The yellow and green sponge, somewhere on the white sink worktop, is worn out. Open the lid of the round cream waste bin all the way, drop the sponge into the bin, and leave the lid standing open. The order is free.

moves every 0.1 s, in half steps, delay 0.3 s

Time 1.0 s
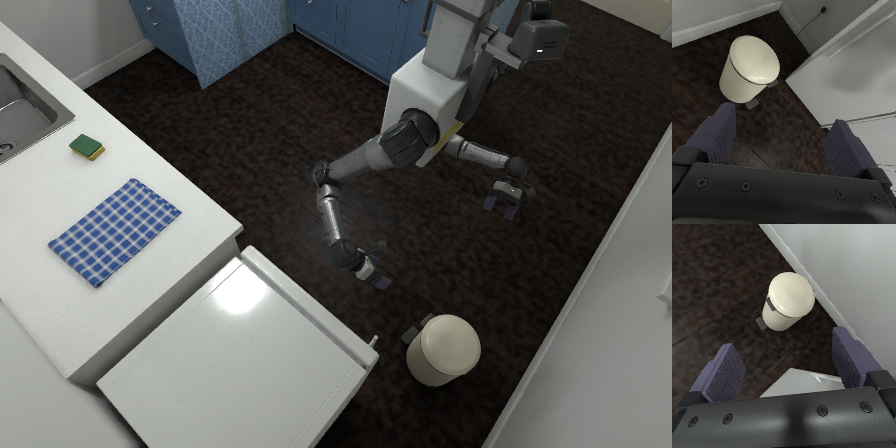C561 R549812375574567493526461412094e504793458 L666824442465552422410458513094e617810526

hold
B499500499
B498500495
B496500489
B494500482
B491500477
B488500471
B486499466
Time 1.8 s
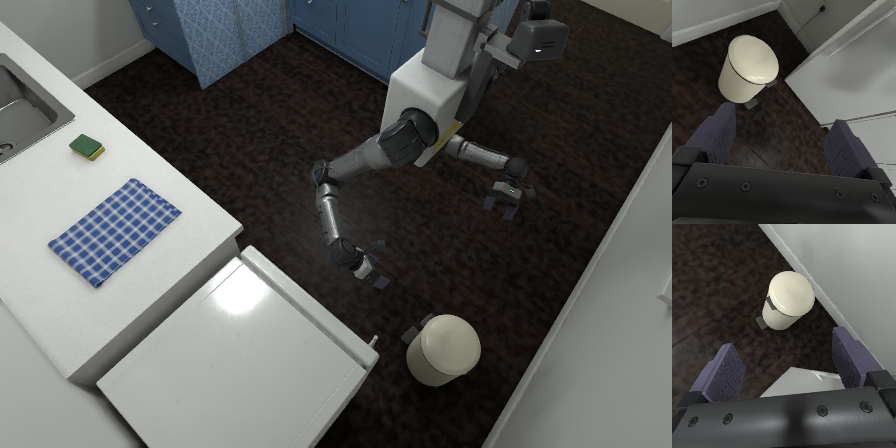C561 R546812376574567491524461411094e502793461 L664824441463552423410458515094e617810527

B483498460
B480498455
B477498450
B474496446
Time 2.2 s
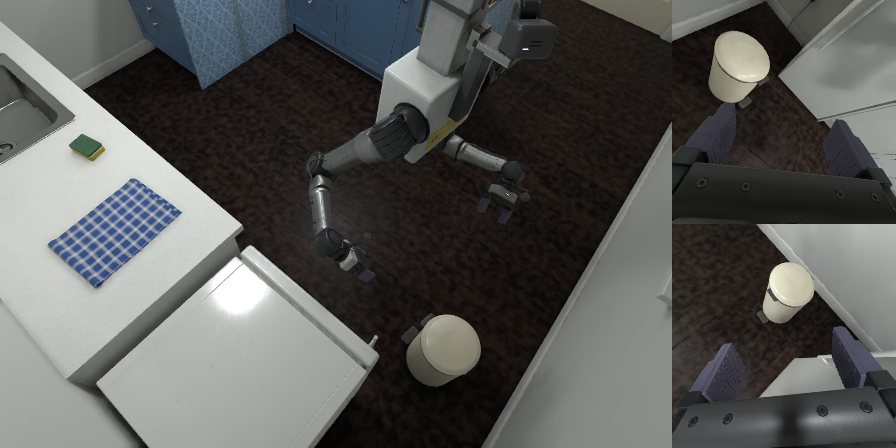C561 R535812382573567486518461409094e498793469 L657824438457552426412458521094e617810527

B471494442
B468492437
B466490432
B463487429
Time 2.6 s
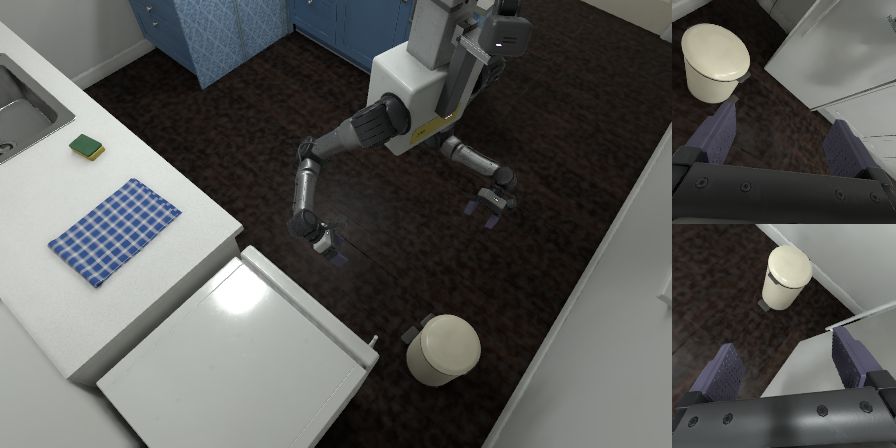C561 R513812396571567476505461408094e489793488 L643824434447552433416458534094e615810528

B460484426
B457481423
B456477420
B455473417
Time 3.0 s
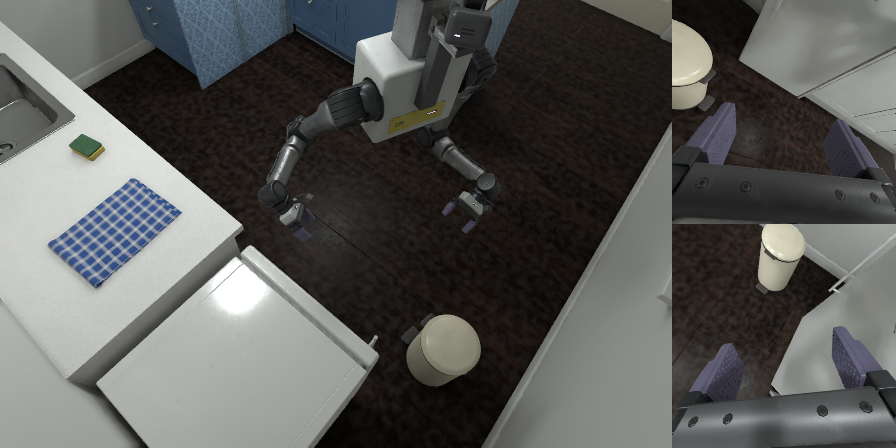C561 R481812423564566461484461409094e476793522 L615824431434552446425458551094e607810529

B455469415
B455464413
B456461412
B458458411
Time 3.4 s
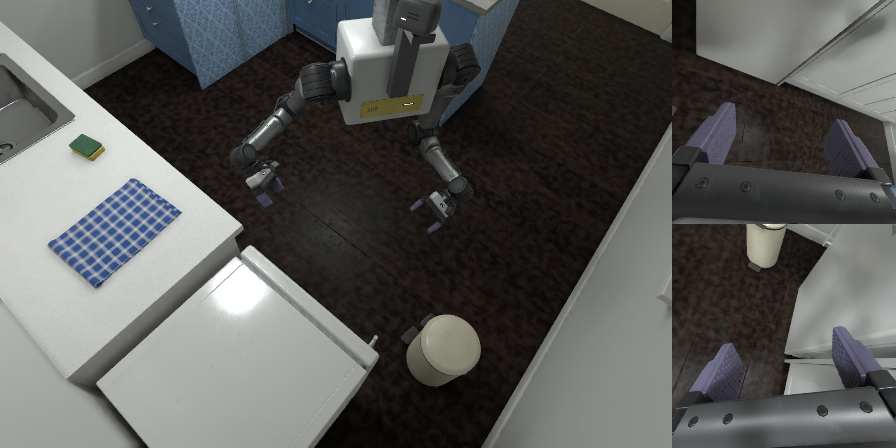C561 R452812453554567449466461414094e468793547 L585824434424552460437458565094e599810531

B460454411
B463451410
B466449410
B470448411
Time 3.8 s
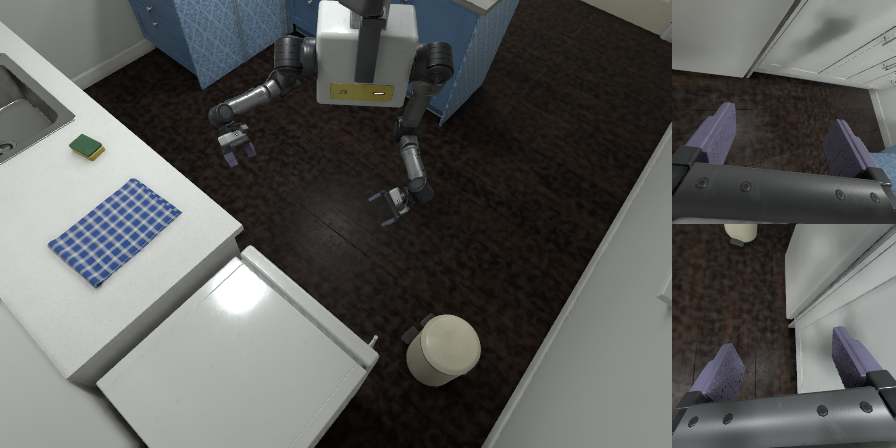C561 R417812501537567435443461427094e458793591 L540825445416552484458458581094e578810534

B474447412
B479447413
B483447415
B486449418
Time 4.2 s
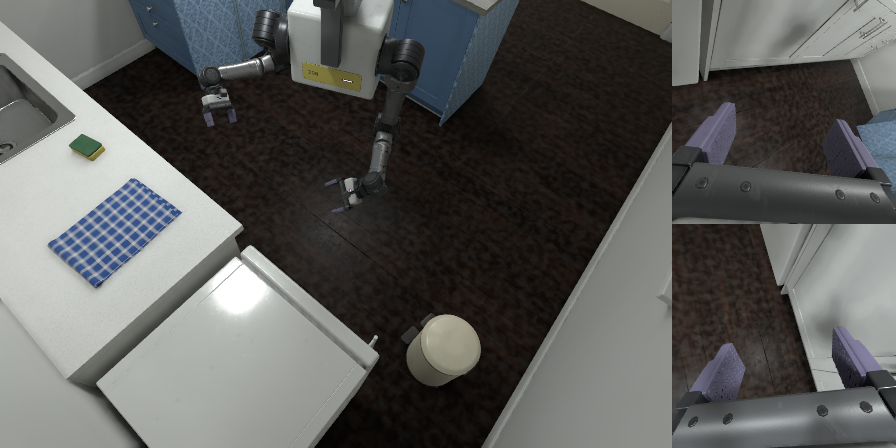C561 R393812548519567428426461445094e455793623 L497824462415552506481458589094e556810537

B490451419
B494454422
B496457425
B499460429
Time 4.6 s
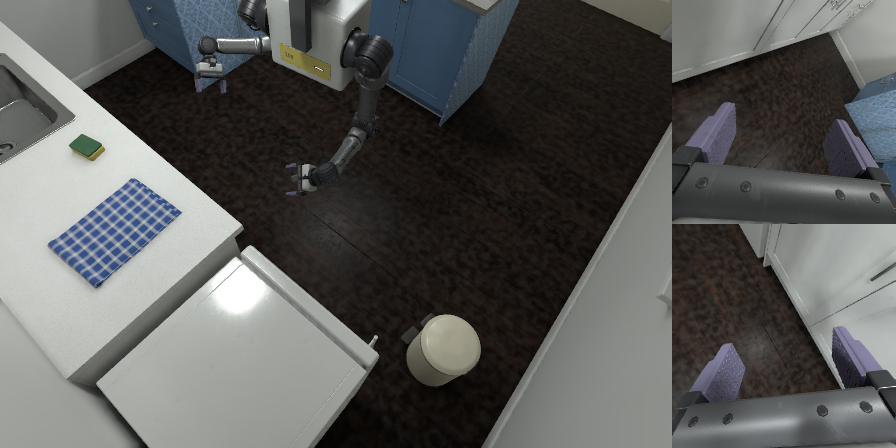C561 R378811591501566425415461464094e456793647 L458824482419552526503458591094e534810540

B501464432
B503467436
B504471441
B505474446
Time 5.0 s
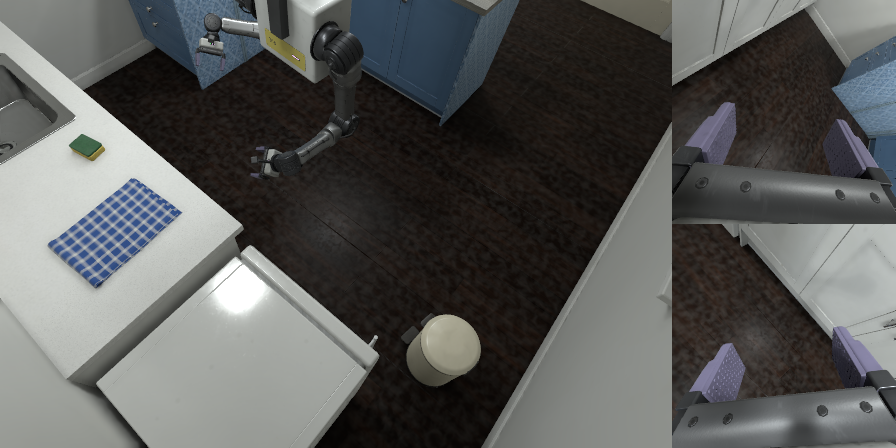C561 R372812626485567427409461483094e461793663 L427825503426552543522458588094e514810543

B505478450
B505480454
B505483460
B505487466
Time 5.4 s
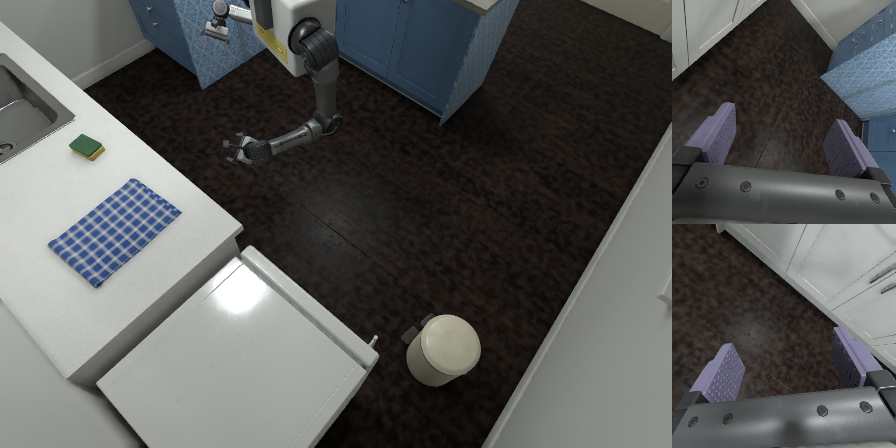C561 R373812651473567430408461499094e466793672 L406824520435552555537458583094e499810544

B504490471
B503492476
B502493482
B502495488
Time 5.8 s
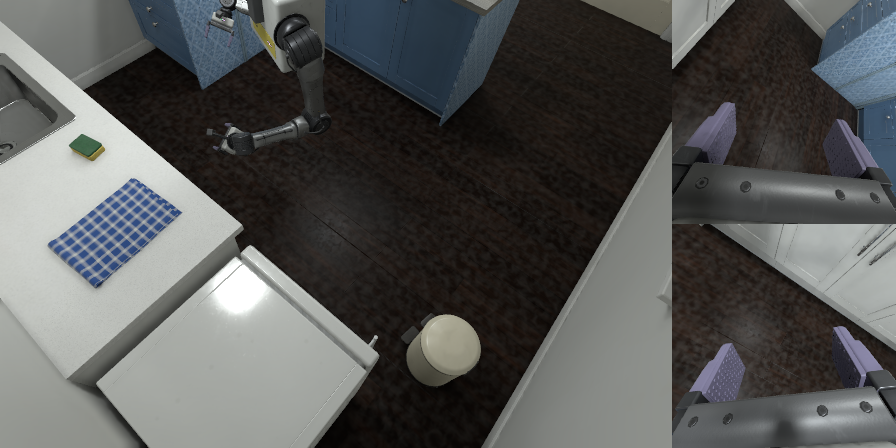C561 R375811664466567434408461508094e469793675 L395824531440552562545458579094e491810545

hold
hold
hold
hold
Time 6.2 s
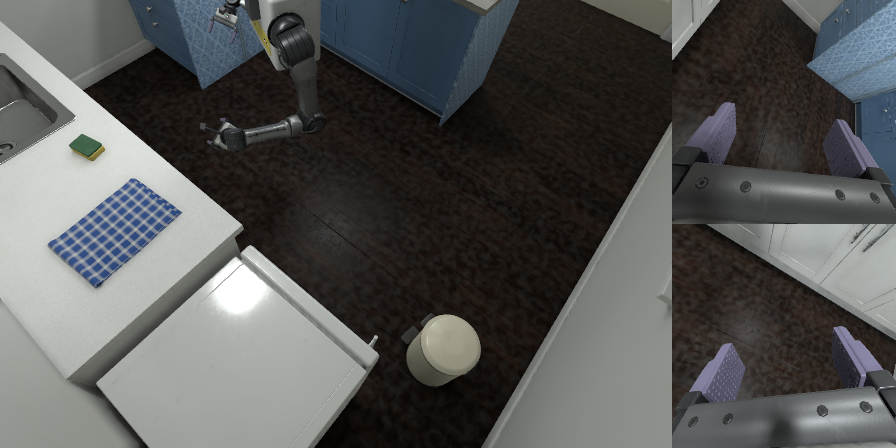C561 R377812671462567436409461513094e472793677 L389825537444552565549458576094e487810546

hold
hold
hold
hold
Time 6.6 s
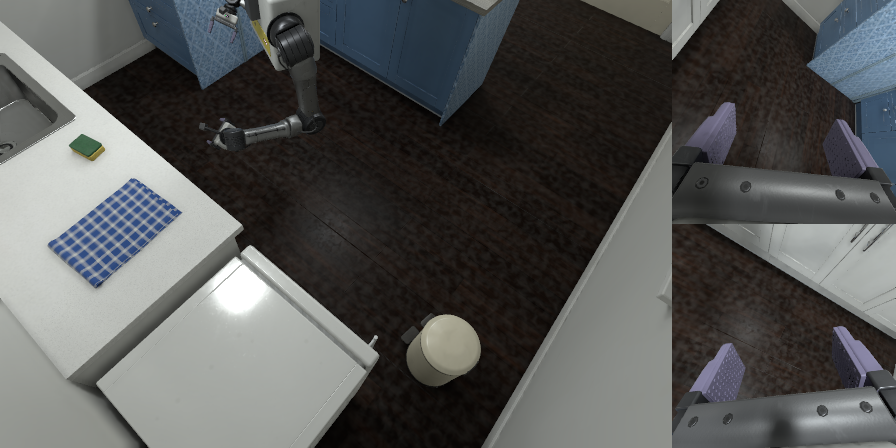C561 R377812671462567436409461513094e472793677 L389824537444552565549458576094e486810546

L487472493496500501500
L471442483493500503500
L457418472491498504500
L452410468488498506500
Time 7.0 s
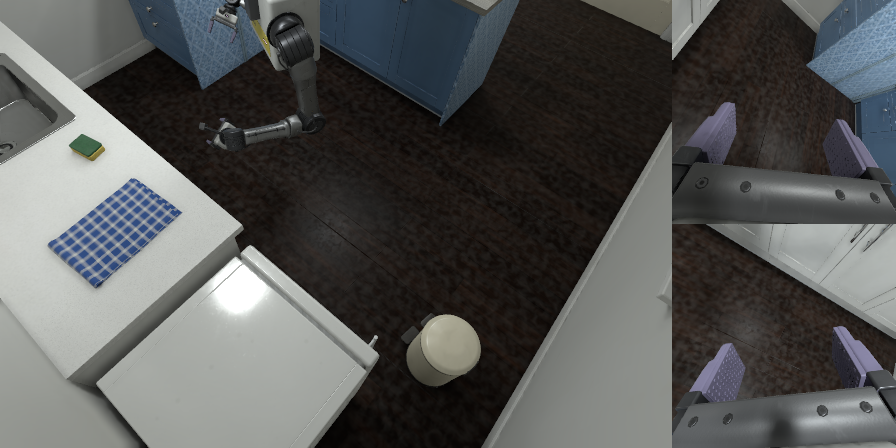C561 R377812671462567436409461513094e472793677 L389824537444552565549458576094e485811545

L450408466487498505500
L447410463487500505500
L440414457488500506500
L437418455489498504500
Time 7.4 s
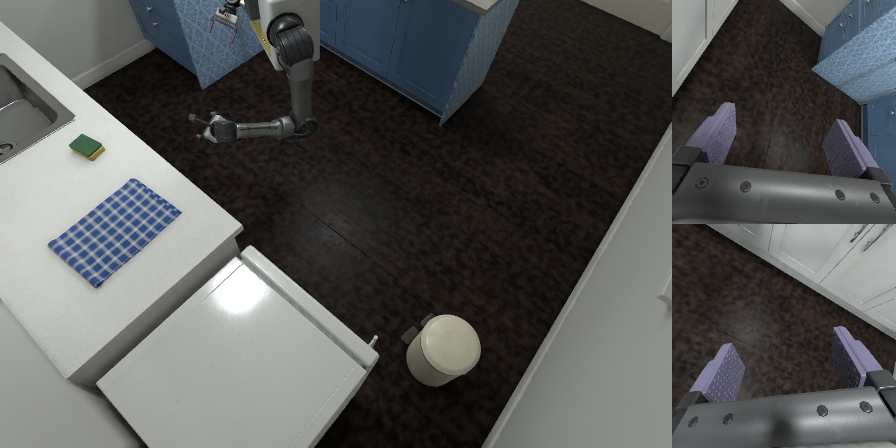C561 R377812671462567436409461513094e472793677 L382809532442554561550464579094e477812540

L433424452489498504500
L432428449488498506500
L429434445488498506500
L427438442489498504500
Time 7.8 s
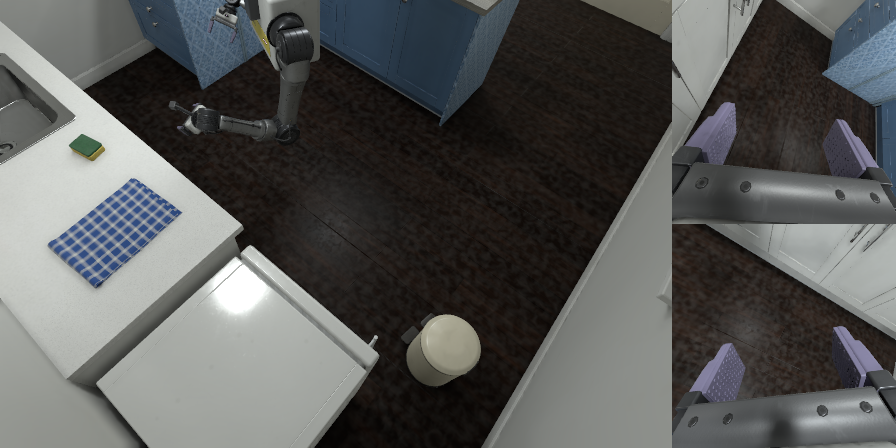C561 R377812671462567436409461514094e472793677 L368789522440558555550474583094e453809526

L424442439491498504500
L422448439491500504500
L420454437491500504500
L419458434491498504500
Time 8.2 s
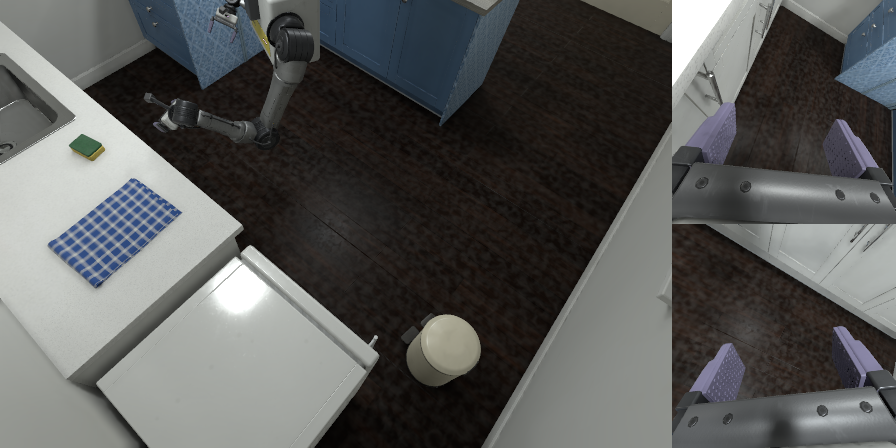C561 R377812671462567436409461514094e472793677 L353776511437560549550482585094e435800514

L419462432490498506500
L417466432491498504500
L418472430491498504500
L416474429491498504500
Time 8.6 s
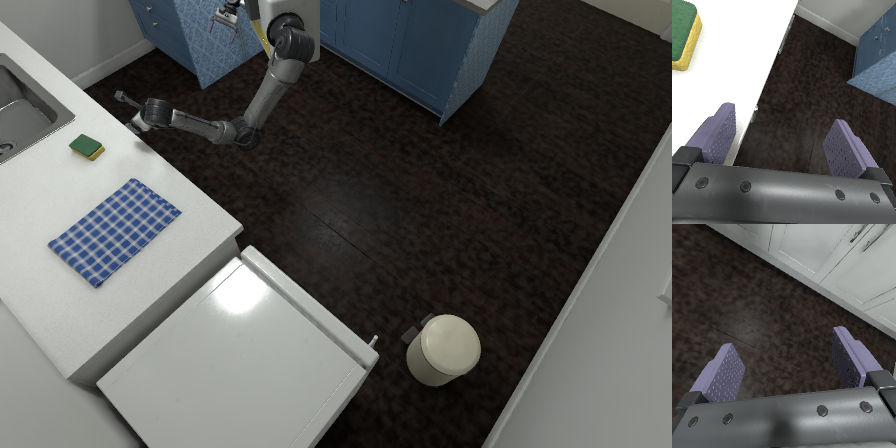C561 R377812671462567436409461514094e472793677 L336766497436561546550489586094e421788503

L419478432491498504500
L424482437491498502500
L438488447493498503500
L454490461495498503500
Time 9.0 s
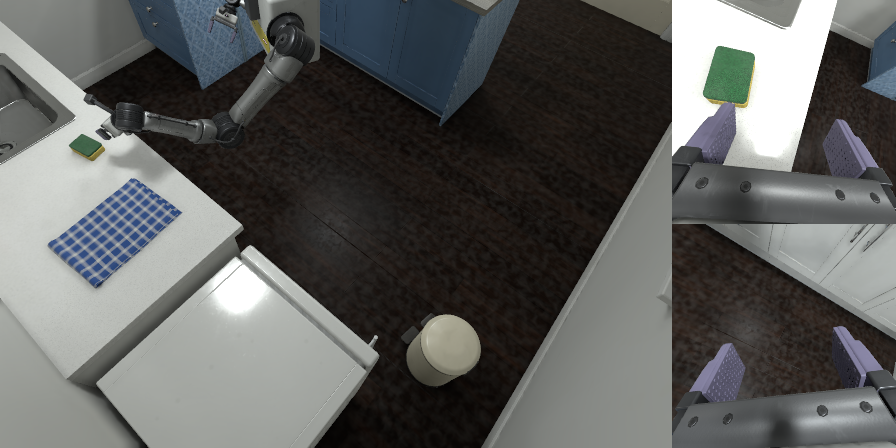C561 R377812671462567436409461514094e472793677 L319760483434562541550495587094e410772495

L476496478
hold
hold
hold
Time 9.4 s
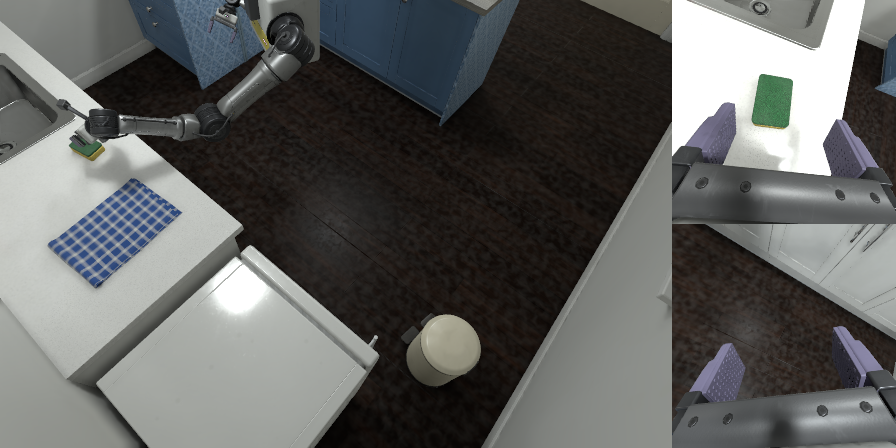C561 R377812671462567436409461514094e472793677 L307757473432563538549500587094e404760491

hold
hold
L488524506
L477548511
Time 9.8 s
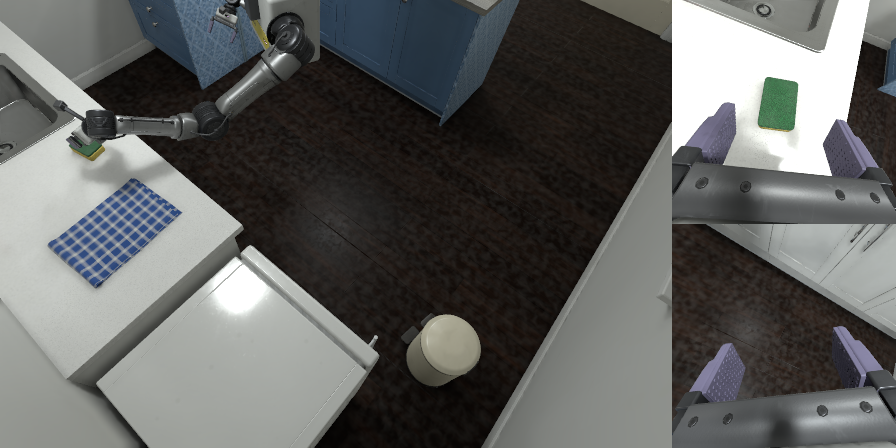C561 R377812671462567436409461513094e472793677 L307757473432563538549500587094e404760491

L467566517
L465566519
L467560517
L472550514
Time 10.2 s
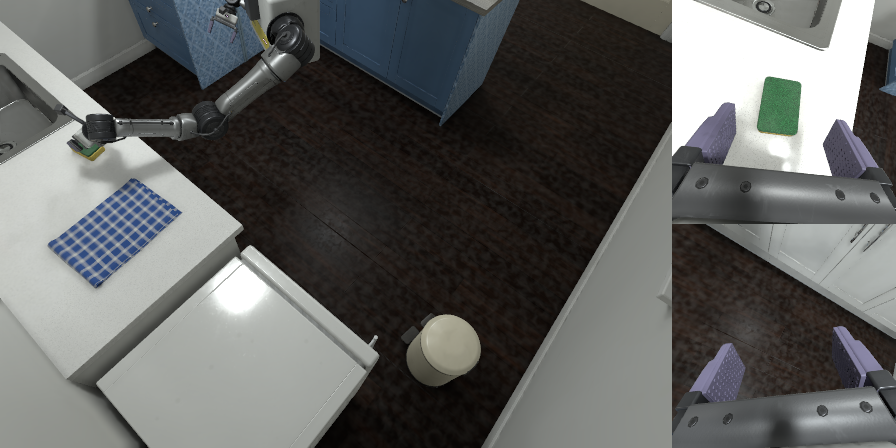C561 R377812671462567436409461513094e472793677 L303763474432563538549500587094e403761492

L474542515
L474540515498500500488
L475536513
L479530512
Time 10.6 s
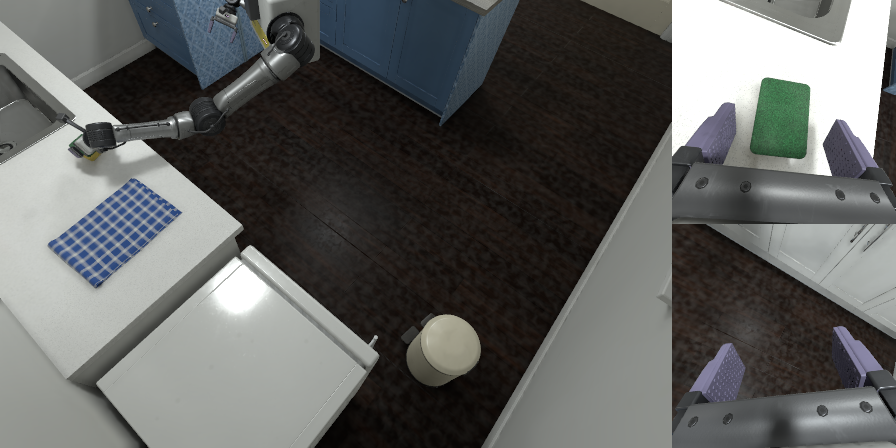C561 R377812671462567436409461513094e472793677 L296776478432563538549500587094e400759496

L486518507
hold
hold
L502498500500498500468
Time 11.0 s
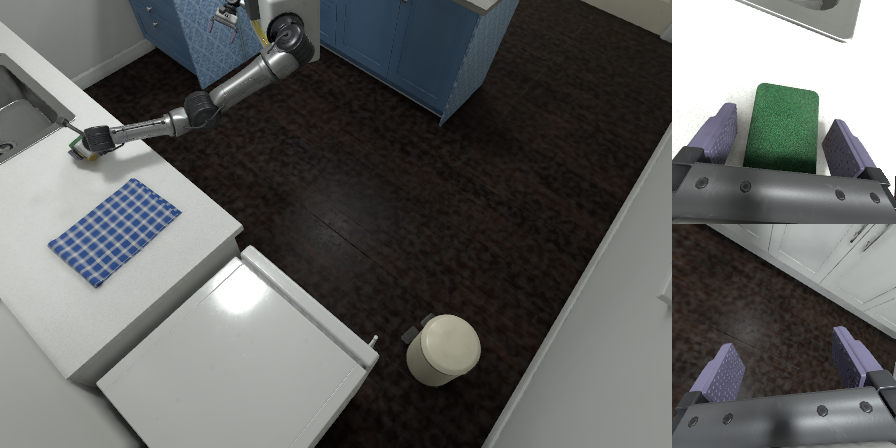C561 R377812671462567436409461513094e472793677 L292783480432563538549500587083e397754498

hold
hold
hold
hold
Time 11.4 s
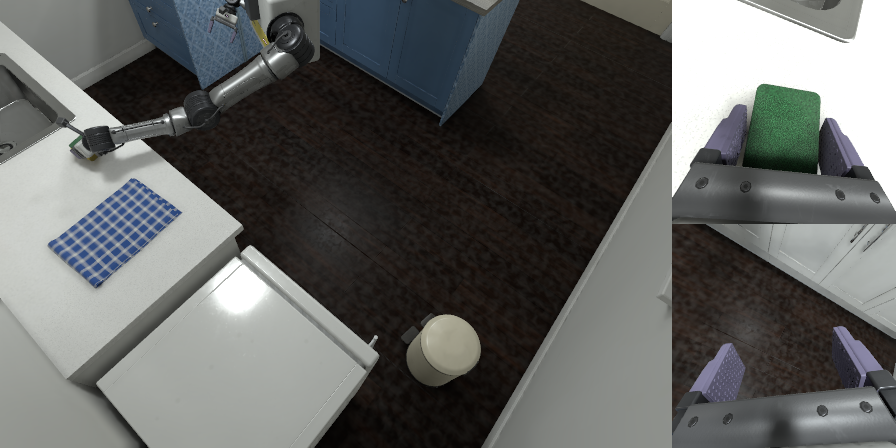C561 R377812671462567436409461513094e472793677 L292782480432563537548500588064e397755498

L500502500
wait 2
R489496469502496498500 L508470494
R476494437504492499500 L519440490
R463490409504490499500 L537418492
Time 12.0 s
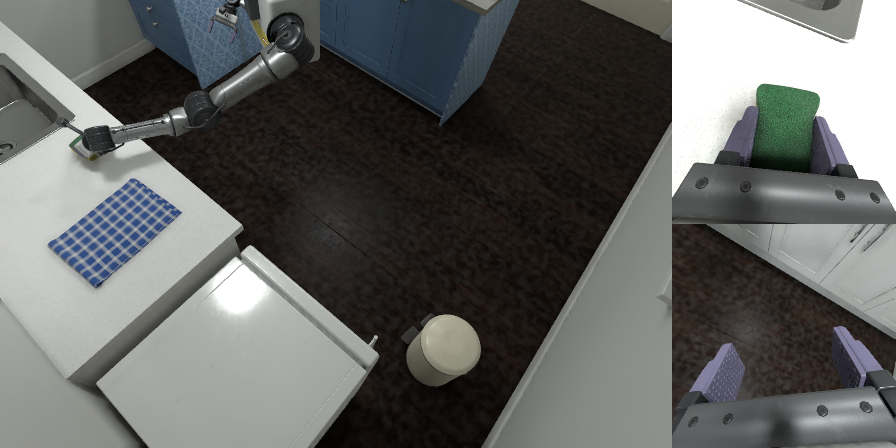C561 R377812671462567436409461513094e472793677 L292782480432563537548500588052e397755498

R460490398505488497500 L556422505498502500500e533550489
R460488396507486497500 L581448525
R460488396507486497500 L596474538498502498500
R460488396505488497500e424536472 L603492544497502497500
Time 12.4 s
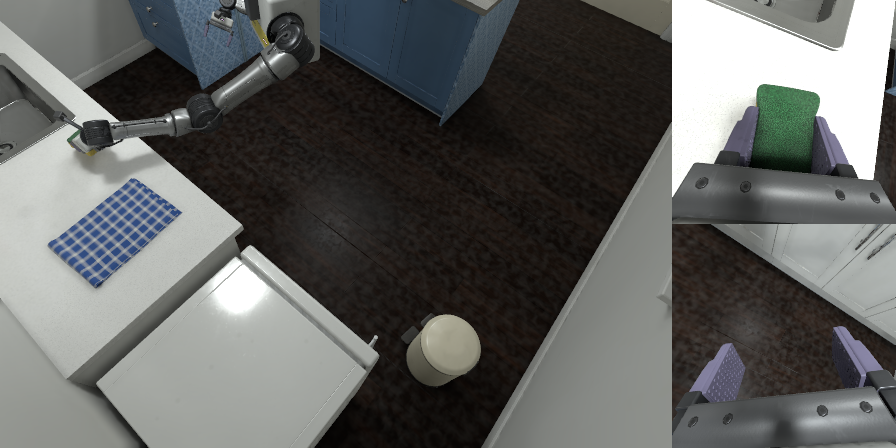C561 R372810657467569436408462507094e465797675 L297770479432563537548501588052e402762496

R458488396504488499500e418536465 L604498547496502499500
R457488394506486499500e414532462 L602506546497502497500
R459490394507486497500 L602512548495502497500
R460490396507486497500 L599516550495504497500
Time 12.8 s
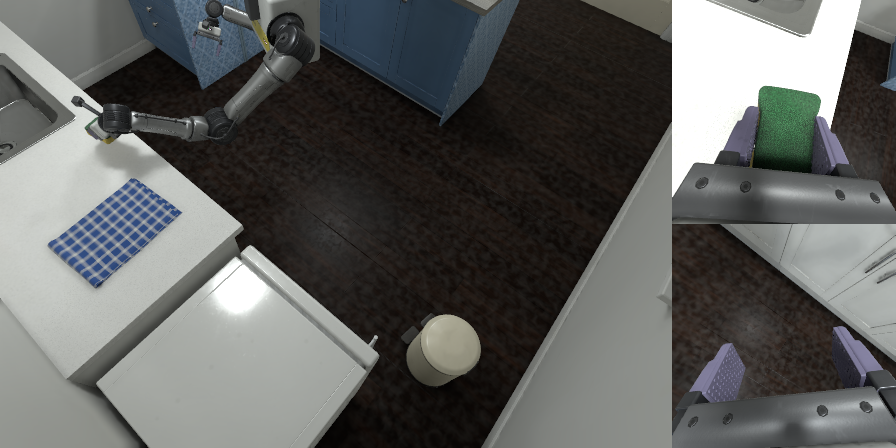C561 R363808636474572436407464497094e449805670 L317764487433565535549503587052e414779498

R460488396505486497500 L597522551495504497500
R461488401504488499500 L594526548497502497500
R462490407504488499500 L586528546497502497500
R470492423504490499500 L569526538497502497500e558536515
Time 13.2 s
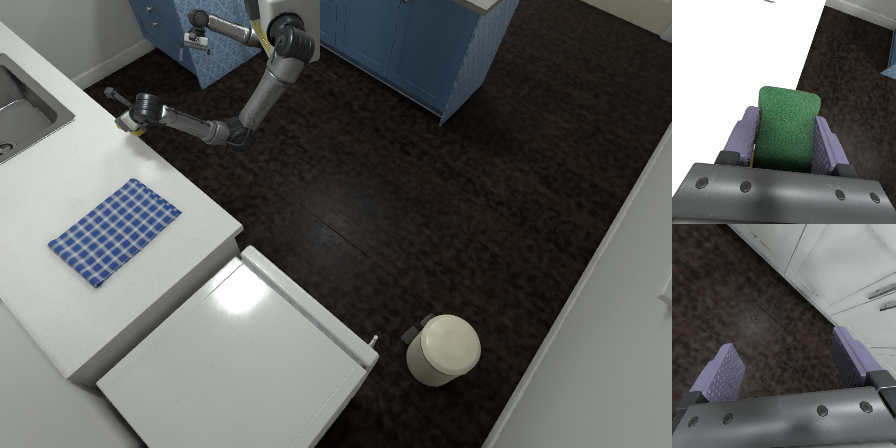C561 R354806613482576437407466486094e430810661 L338767496434568533550505587052e427792503

R478492444504494499500 L551522528497502497500
R489496469502496498500 L527514515
R496498489
L500500502
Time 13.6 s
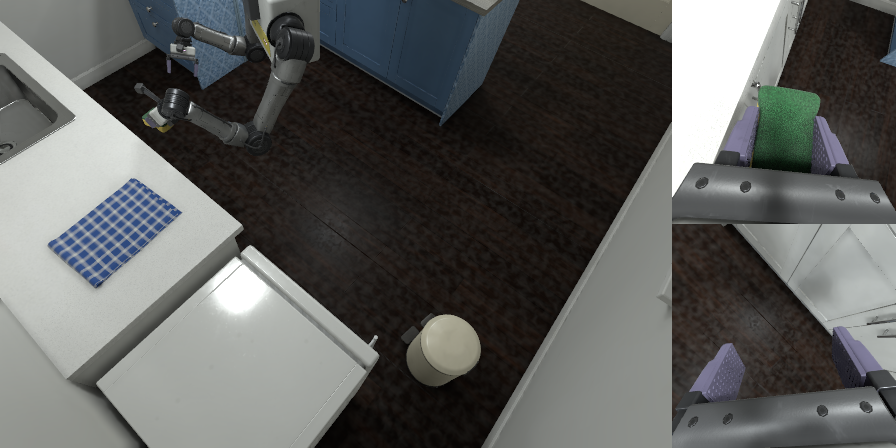C561 R347804595488578439408468477094e416810651 L355772505436570531550507586052e439800506

hold
hold
B499502504
B497506510
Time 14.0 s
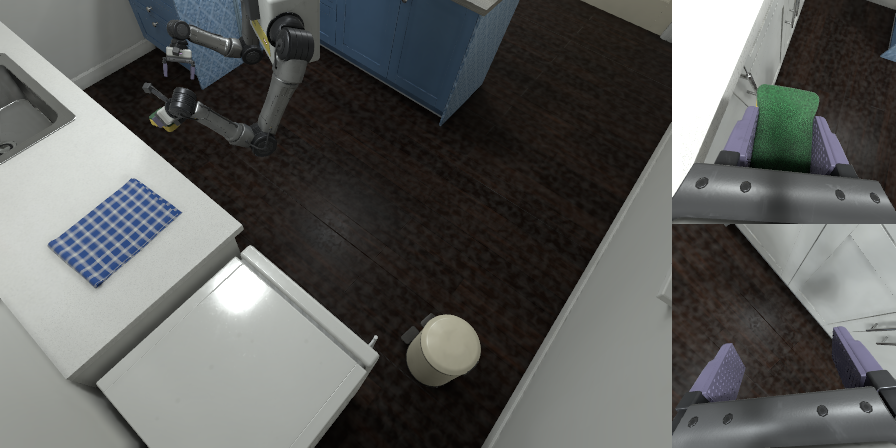C561 R346803593489579439408468476094e414810650 L357773506436570532551507586052e440800507

B495510517
R503502497 B493514524
B492519531
B491524538
